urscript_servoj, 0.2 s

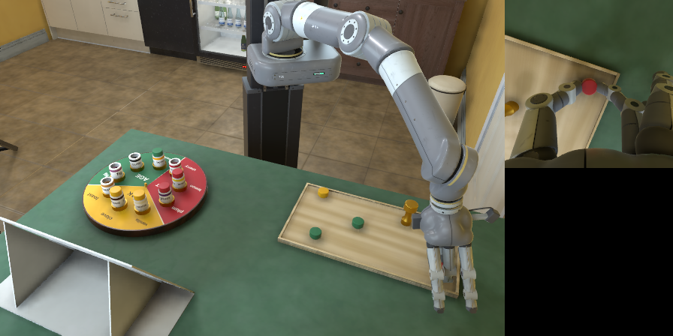R joints -18 75 -22 41 15 72 -4, 836 187 34, 11 18 -98, 95 -32 5, 21, tips 0 -23 175, 30 113 166, 0 22 177, -30 114 165. Torso joints 820. Base. Camera 1351 -338 769, -78 14 -60, 18 98 -1
servoj([-0.3152, 1.3067, -0.3883, 0.7095, 0.2624, 1.2508, -0.0708])
rq_move(220)
set_thumb([0.000, -0.023, 0.175])
set_index([0.030, 0.113, 0.166])
set_middle([0.000, 0.022, 0.177])
set_ring([-0.030, 0.114, 0.165])
set_torso([0.820])
set_base([0.000, 0.000, 0.0000])

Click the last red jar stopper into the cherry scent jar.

servoj([-0.3203, 1.2685, -0.3902, 0.7382, 0.2532, 1.2624, -0.0775])
rq_move(244)
set_thumb([0.000, -0.001, 0.166])
set_index([0.030, 0.105, 0.171])
set_middle([0.000, -0.014, 0.160])
set_ring([-0.030, 0.106, 0.170])
set_base([0.000, 0.000, 0.0001])
